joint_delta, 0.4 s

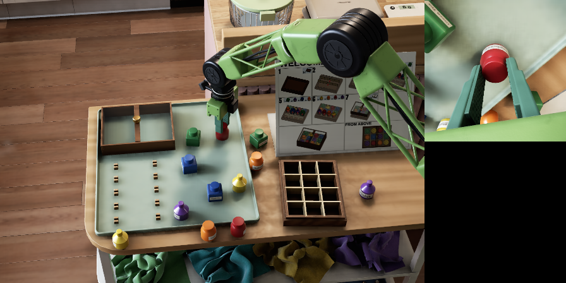R joints 12 50 82 0 48 -10, 971 -191 43, 0 0 -100, -3 -100 0, 30. Torso joints 629. Base. Camera 333 1046 1436, 33 -61 -72, -88 -48 0

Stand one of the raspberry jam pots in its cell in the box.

R500474500500526500470 B500500500
